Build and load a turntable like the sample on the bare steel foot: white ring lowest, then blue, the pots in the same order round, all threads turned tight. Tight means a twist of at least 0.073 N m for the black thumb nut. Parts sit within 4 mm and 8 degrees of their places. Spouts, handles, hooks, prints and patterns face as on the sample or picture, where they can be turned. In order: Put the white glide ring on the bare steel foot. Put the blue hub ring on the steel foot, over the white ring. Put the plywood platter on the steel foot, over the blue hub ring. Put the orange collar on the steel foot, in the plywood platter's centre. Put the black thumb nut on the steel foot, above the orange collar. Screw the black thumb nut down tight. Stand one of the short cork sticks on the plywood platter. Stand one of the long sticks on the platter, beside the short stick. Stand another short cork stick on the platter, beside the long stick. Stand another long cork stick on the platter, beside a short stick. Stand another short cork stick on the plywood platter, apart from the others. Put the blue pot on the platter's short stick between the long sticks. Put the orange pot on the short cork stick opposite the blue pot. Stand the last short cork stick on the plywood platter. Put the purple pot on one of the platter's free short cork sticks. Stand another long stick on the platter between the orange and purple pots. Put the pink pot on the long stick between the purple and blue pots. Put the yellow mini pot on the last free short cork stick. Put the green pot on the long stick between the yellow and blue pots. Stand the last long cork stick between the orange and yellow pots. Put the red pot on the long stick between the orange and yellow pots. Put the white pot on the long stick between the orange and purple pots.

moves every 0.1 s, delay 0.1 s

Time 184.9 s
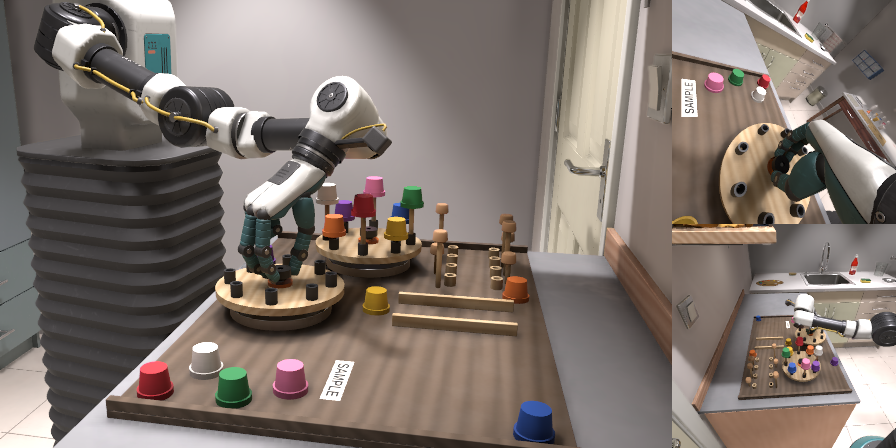C516 R484572454499600499416499445018t516530624i525562625m506564625r490543556l478542551e446531523

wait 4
R499497502500499500500t502518495i497491497m500491497
R499497502500498500500t500499500i500499500m500499500
Rt500498500i500502500m500502500
Rt500496500i501504500m500504500
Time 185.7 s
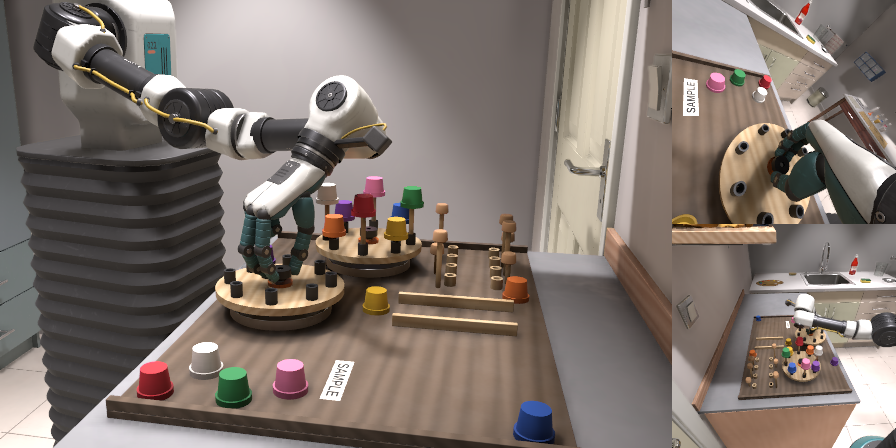C516 R484572454499600500417499444022t516527624i525564626m506565626r490543556l478542551e446531523

Rt500495500i500507500m500506500r500499502l500499501
Ri499507500r500498505l500500503
Rt499498500i499503500m501502500r500499504l500499504
Rr500497504
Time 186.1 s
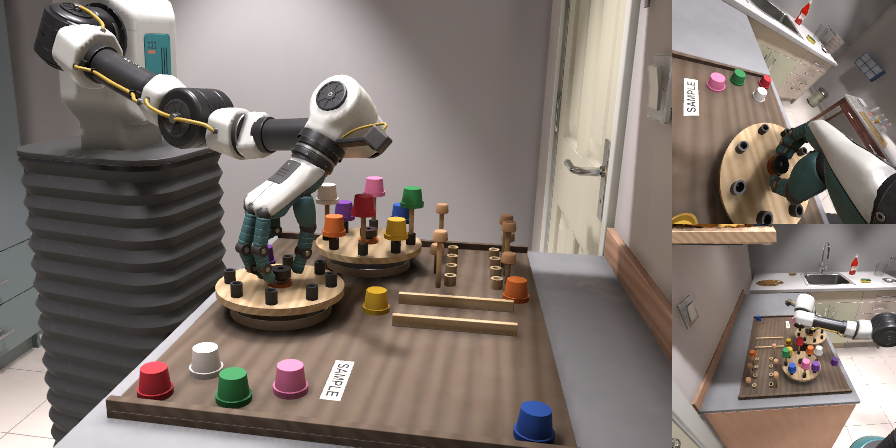C516 R484572454499600500417499444033t516523624i524571626m506571626r490542560l478541554e446531523

Ri499499500r500498504l501497504
Rt500501500l501498503
Rl501499503
Rr500500502
Rl500500502
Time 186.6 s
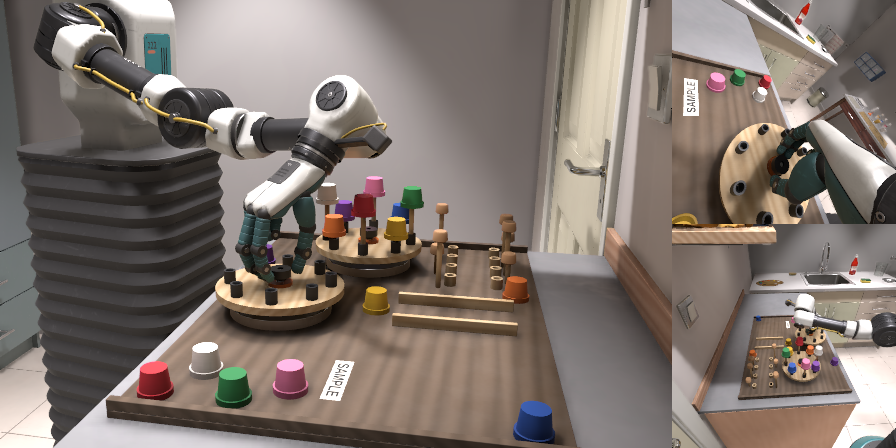C516 R484572454499600500417499444032t515524624i524570626m507570625r490539565l479539559e446531523

Rr500501501
Rr500501501
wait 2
R498498501500494499500
R498498501500486499500
R497499502500475500500
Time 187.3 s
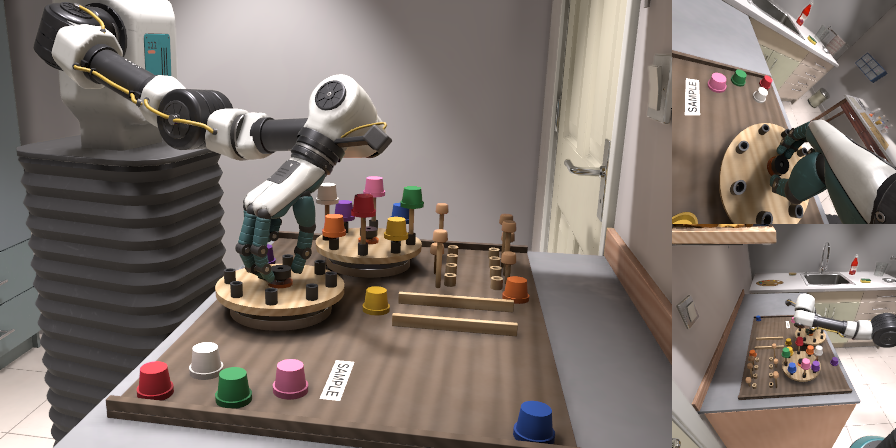C516 R484572454500600500421500439032t515524624i524570626m507570625r490540566l478539560e443536523

R498498502500467500500
R499498502500460500500
R500498501500457500500
R499498501500461500500
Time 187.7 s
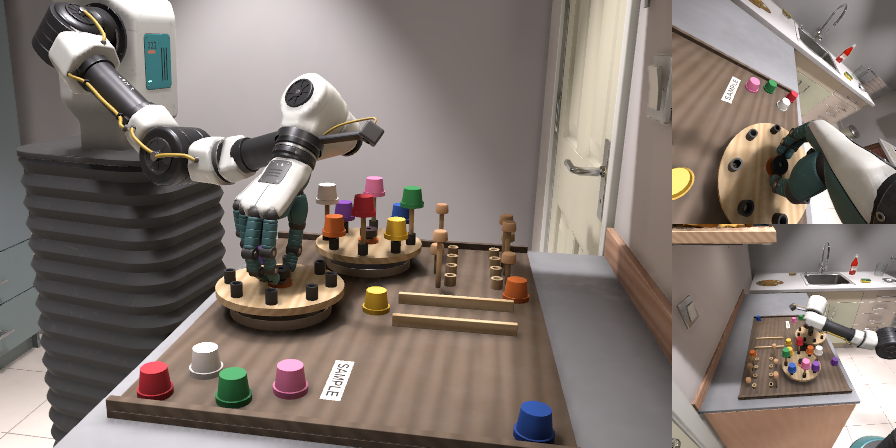C516 R484572454500600500462500407032t515524624i524570626m507570625r490540566l478539560e432552525

R499498501500468500500t500504501i500494500m500495500
R500498502500478500500
R500498502500487500500t500504500m500495500
R500498502500494500500t500505499i500497499m500498499
